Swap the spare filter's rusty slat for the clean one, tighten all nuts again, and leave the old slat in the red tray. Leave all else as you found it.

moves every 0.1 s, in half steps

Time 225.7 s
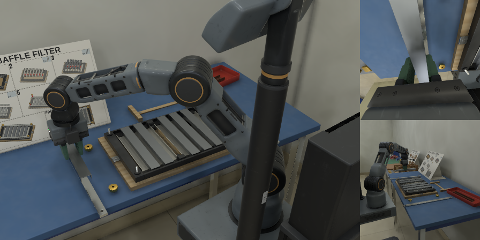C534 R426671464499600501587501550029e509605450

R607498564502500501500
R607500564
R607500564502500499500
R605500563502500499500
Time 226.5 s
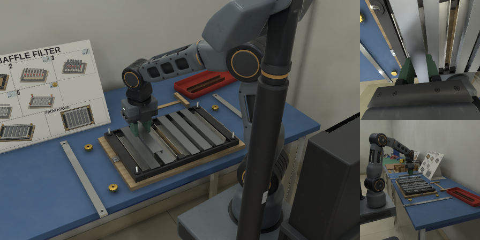C534 R472671491497600504587501550029e542591450

R589514552502500501500
R571526543
R540538526502500499500
R514544508
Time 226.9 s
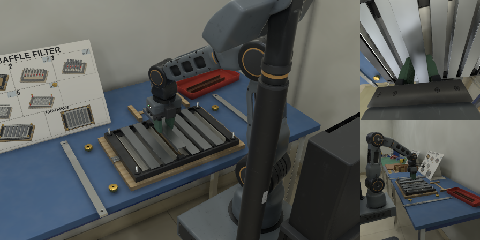C534 R487676500496600505587501550029e547590449

R502538501
R500526500
R500518500
R500514500
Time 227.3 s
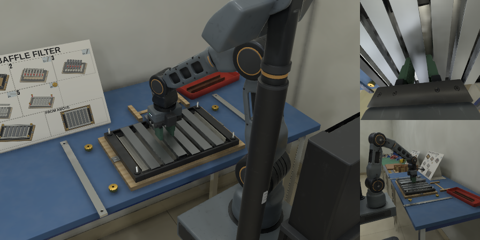C534 R487682500497600505587500550029e545590451

R504510495
R507506490498500499500
R504508493495500496500
R502514499490500493500
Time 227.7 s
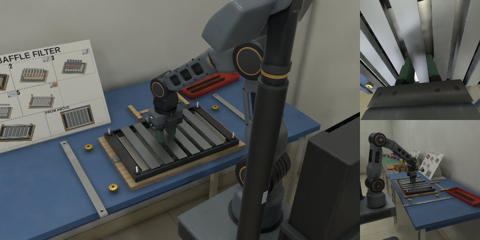C534 R488684499497600505587500550029e544590451

R501512498
R500506500496498499500
hold
hold
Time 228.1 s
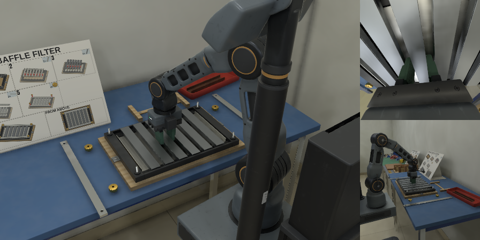C534 R488686499500600500587500550029e543591453

R500504500500500500510
R500504500500500500507
hold
hold
hold
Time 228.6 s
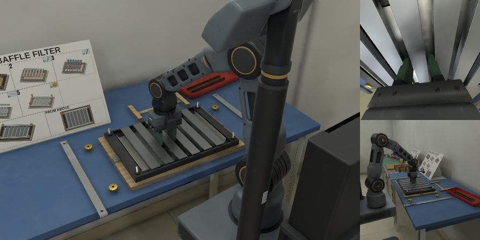C534 R488687499500600500587500550036e542591453

hold
R500496500
R500478500
R500456500
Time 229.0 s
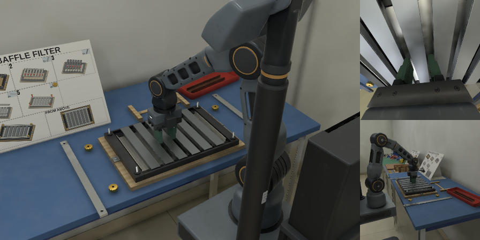C534 R488683499500600500587500550036e543591452

R495436496
R482428491
R449448473
R416478453
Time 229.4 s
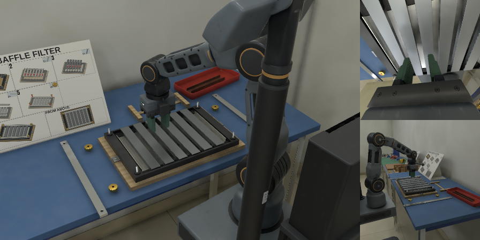C534 R483671496499600500587500550036e546590449

R399496444
R398500442
R398500442
R396502441
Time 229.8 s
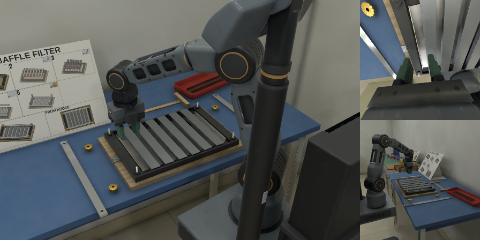C534 R458670482500600500587500550036e534593452

R396502441500500500500
R396502441
R396502441
R402508443
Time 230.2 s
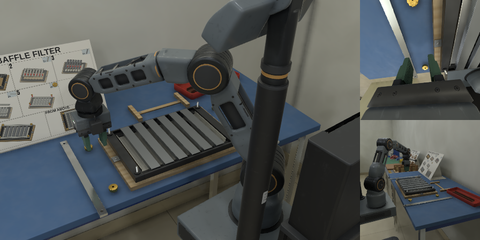C534 R438670471501600500587499550036e518599451

R423532455
R450556471
R474560488
R492552498
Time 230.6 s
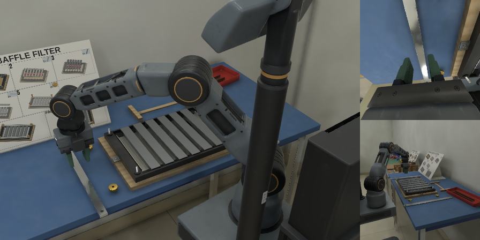C534 R426681464500600500587500550036e506607451

R500534500
R500516500
R500506500
hold
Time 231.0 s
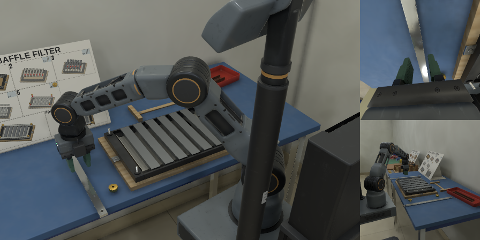C534 R426685464500600500587500550036e505608451

hold
hold
R502512501
R502524501
R500532500
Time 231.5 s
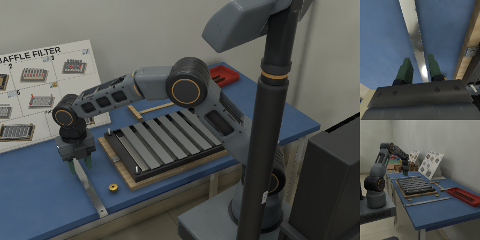C534 R426686464500600500587500550036e505608451

R500532500
R500528500
R500520500
R500510500
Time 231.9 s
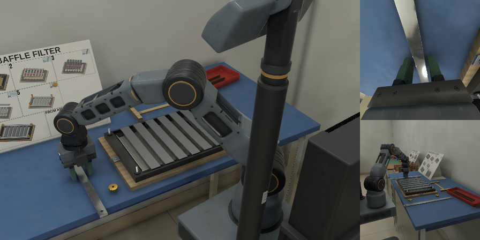C534 R426693464500600500587500550036e503610451

hold
hold
R500498500500500500464
hold
R500500500
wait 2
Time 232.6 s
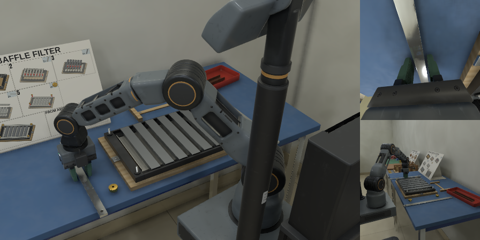C534 R426694464500600500587500550028e503610451

hold
hold
hold
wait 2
R500480500
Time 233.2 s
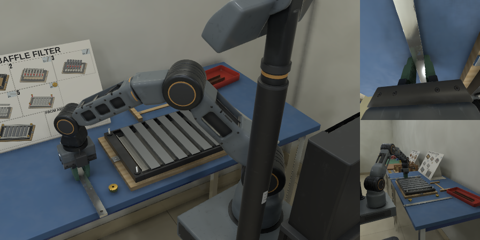C534 R426694464500600500587500550021e503610451

R500458500
R500432500
R506416502500496500500
R531412507500482500500
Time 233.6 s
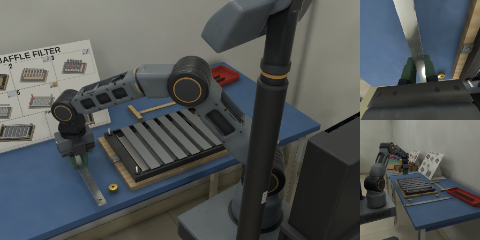C534 R426680464500600500586500551021e507606451

R563424512500466500500
R591454518500450500500
R608484522500440500500
R618498523500434500500
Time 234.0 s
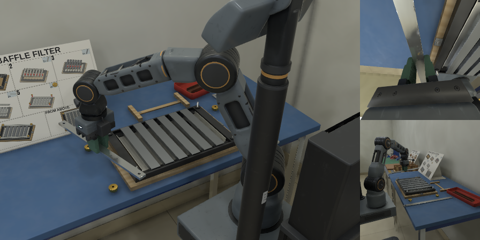C534 R444670467499600500563501577021e524596449

R621500522501434498500
R621500522499434498500
R618502523499434498500
R618502523501434498500
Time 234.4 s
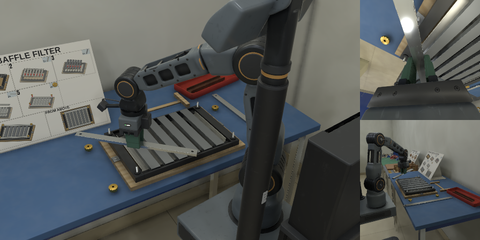C534 R467670472499600500524501597021e545590446

R619500521501434498500
R618500523500434500500
R614502522500436500500
R599508518501446498500
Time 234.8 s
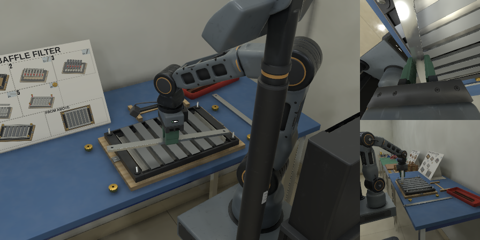C534 R496670477499600500468500595021e564590437

R577518514501458498500
R543528508501476498500
R515534504501492498500
R502530501
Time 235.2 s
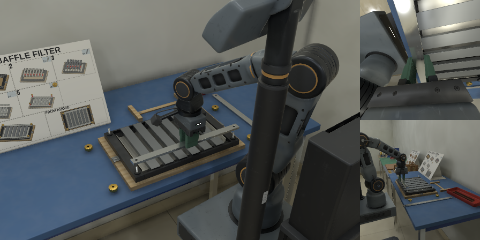C534 R506675479500600500450500587021e568591432

R500520500
R500512500
R500512500
R502508501
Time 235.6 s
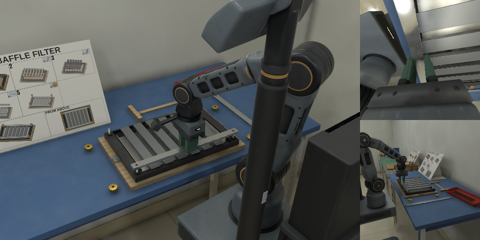C534 R506679479500600500450500587021e566590434

hold
R500500500500498500500
hold
hold
R501506498
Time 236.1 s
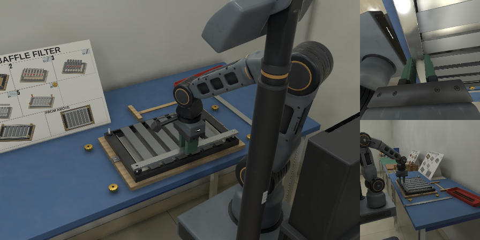C534 R506680479500600500450500587021e566590434

R501516498
R500520500
R500516500
hold
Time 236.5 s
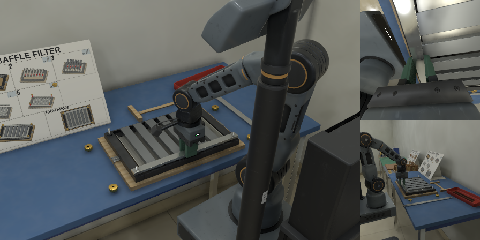C534 R506683479500600500450500587021e564590435

hold
hold
hold
R500502500500498500512
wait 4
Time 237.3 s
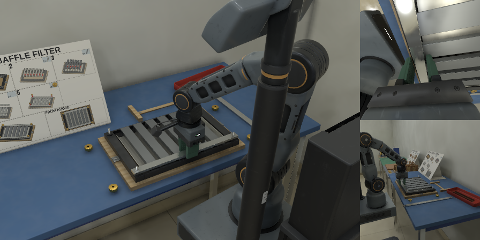C534 R506684479500600501450500587029e564590435

hold
R500490500
R500474500
R506454508499506502505
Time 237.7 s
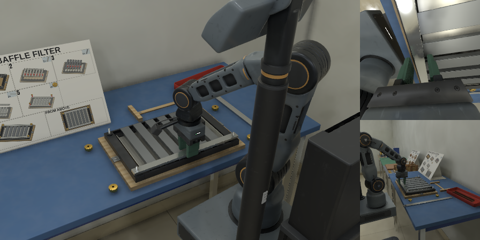C534 R506682479500600500450500586033e565590434

R515436521500514500500
R535444545498532499500
R560472575498552499500
R575494596500566500500
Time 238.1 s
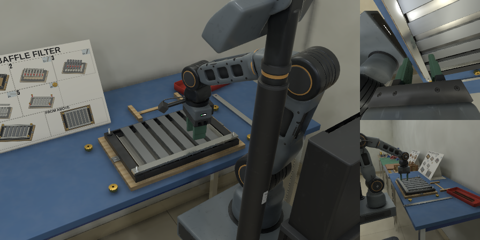C534 R514671489499600499471500596038e566591429

R581502602501570498500
R582502605501572498500
R581502604501572498500
R581502604501572498500
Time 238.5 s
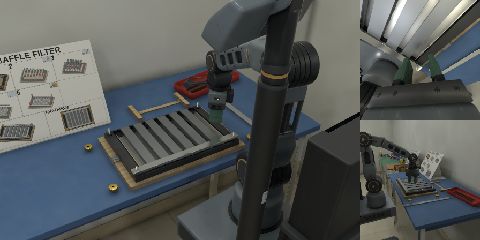C534 R530671508499600499518501598038e557589437

R582502605501572496500
R582502605501572496500
R582502605502570499500
R575516594502564499500
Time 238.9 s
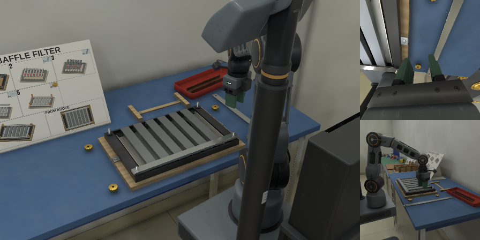C534 R550671534499600499570501571038e555590455

R560540573501552498500
R536558548501534498500
R515562521
R505548505
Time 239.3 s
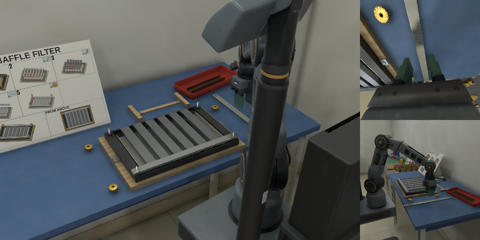C534 R558681545499600499587501550038e556594469

R500528500
R500512500
hold
hold
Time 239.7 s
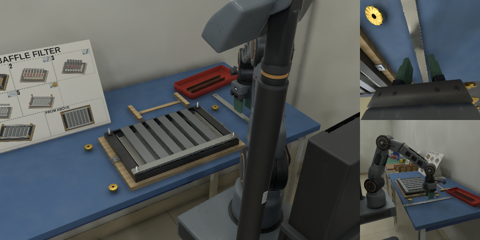C534 R558685545500600500587500550038e556594470

R500512500
R500526500
R500534500
R501532498
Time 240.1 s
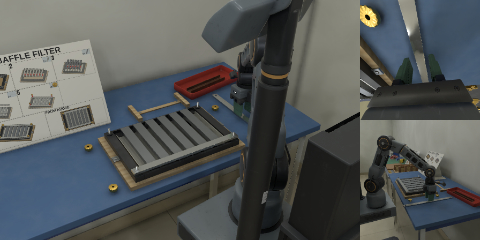C534 R559689545500600500586500550038e556595473

R501526498
R500520500
R500510500
hold
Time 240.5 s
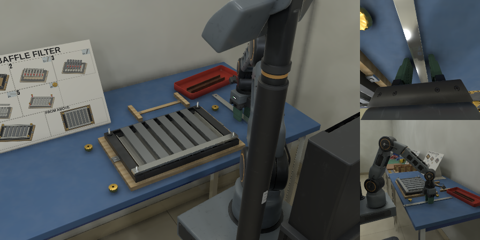C534 R559694545500600500586500550038e556596475

hold
R500500500500500500462
hold
hold
hold
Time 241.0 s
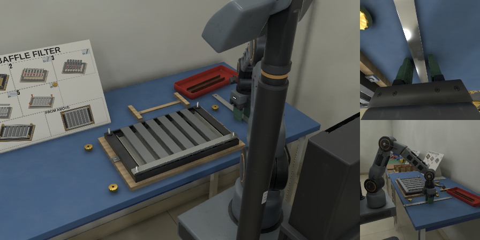C534 R559694545500600500586500550037e556596475

hold
hold
hold
hold
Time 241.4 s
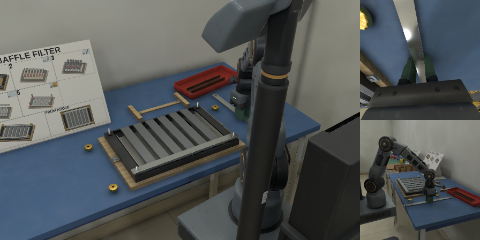C534 R559694545500600500587500550021e556596475

R499480502
R499458502
R500434500
R494416498500498500500
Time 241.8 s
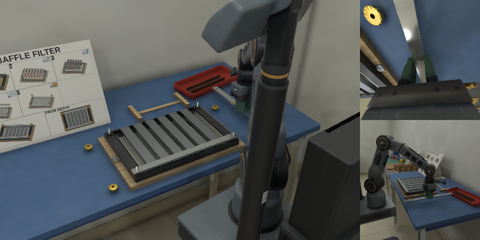C534 R558683545500600500586500550021e556594471

R471412494500484500500
R442424485500466500500
R412456479500450500500
R393486476500438500500
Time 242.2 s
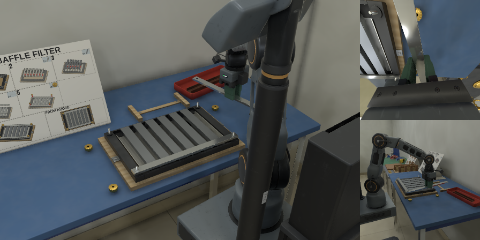C534 R544670541500600500568499573021e554592462

R385500473499434502500
R383500471499434502500
R383500471499434502500
R383500473499434502500
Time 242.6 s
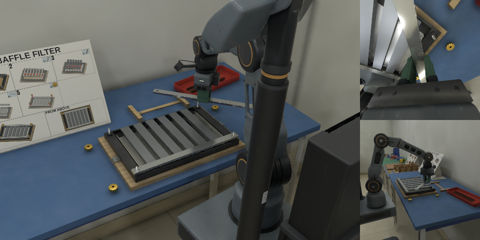C534 R518670535500600500524500597021e549592461

R385500473499434502500
R385500473500434500500
R385502473500434500500
R389504475499436502500
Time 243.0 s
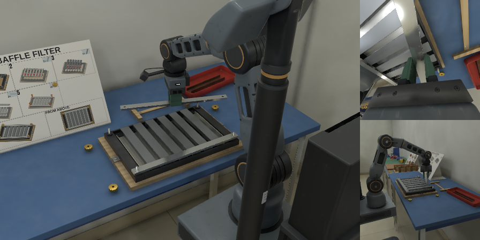C534 R493670529501600500474500597021e541593463

R405510477499446502500
R426518483499458502500
R457528492499476502500
R484534498
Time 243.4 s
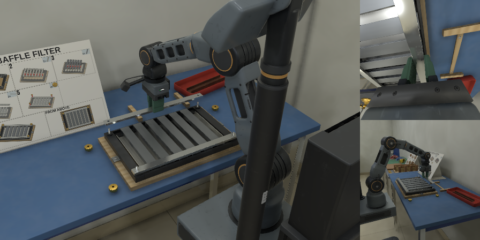C534 R479674526500600500450500587021e533596466

R500530500
R502520501500500500500
R500514500
R500512500
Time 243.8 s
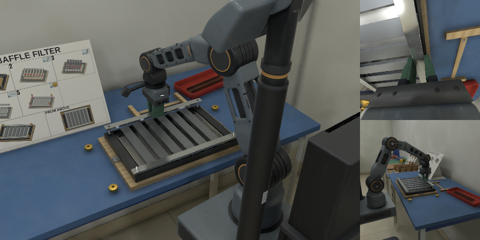C534 R479679526500600500450500587021e532597468

R500508500
hold
hold
hold
R500508500
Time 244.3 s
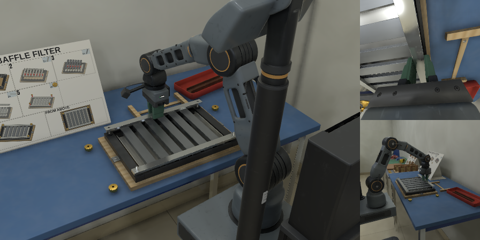C534 R479680526500600500450500587021e532597468

R500516500
R502518501
R502514501
R501508498
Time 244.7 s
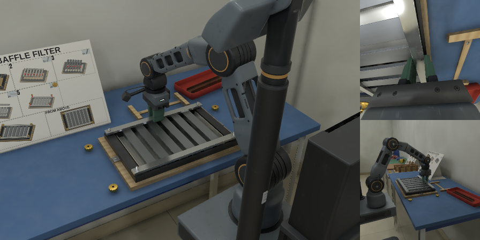C534 R479683526500600500450500587021e531598469

hold
hold
R500502500
R500502500499498502512
hold
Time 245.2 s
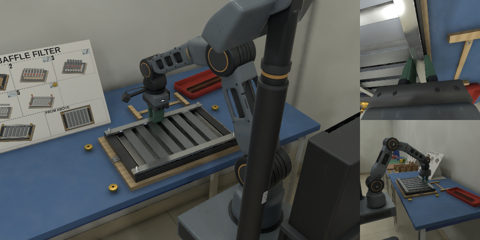C534 R479684526500600501451500587021e531598469

hold
hold
R500496500500500500500
R500482500
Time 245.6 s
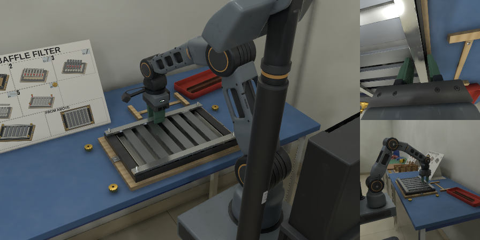C534 R479683526500600500450500587033e531598469

R501464502500502500513
R510444507500510500500
R525434515500524500500
R554454530498554499500
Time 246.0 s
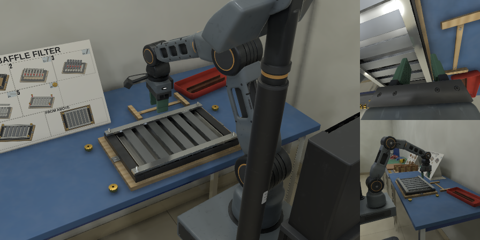C534 R484671528500600500463500593046e535596466

R578484547498580499500
R592500555500592500500
R595500554501596498500
R595500554501596498500
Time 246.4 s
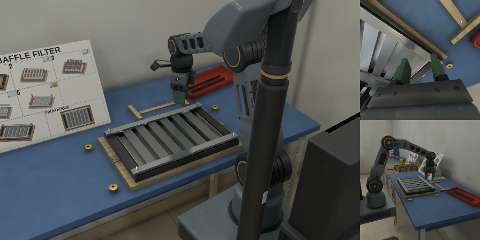C534 R501671538499600500523500597046e541595468

R592502555501594498500
R593500554501594498500
R593502554501594498500
R589520552501590498500
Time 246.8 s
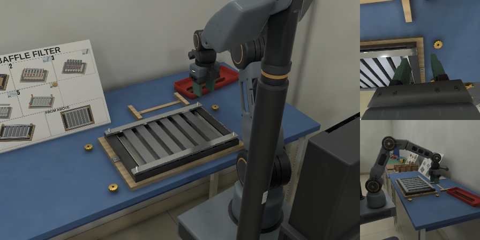C534 R524671552500600500586500551046e546596473

R578538547501580498500
R552554529501552498500
R525560513500524500500
R507552504500508500500
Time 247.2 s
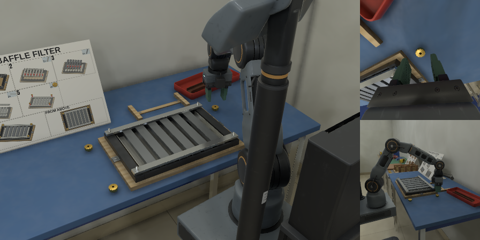C534 R534681557500600499598501520046e548599480

R502534501
R498516499502500499500
hold
R500500500500500500500
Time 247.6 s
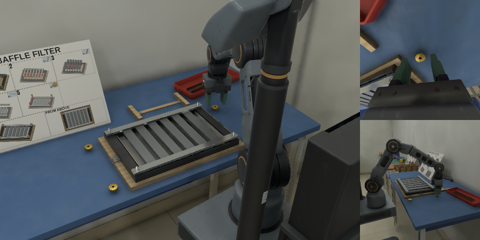C534 R534686557500600500598500519046e548600482

hold
R500502500500500500490
R498516499
R500532500
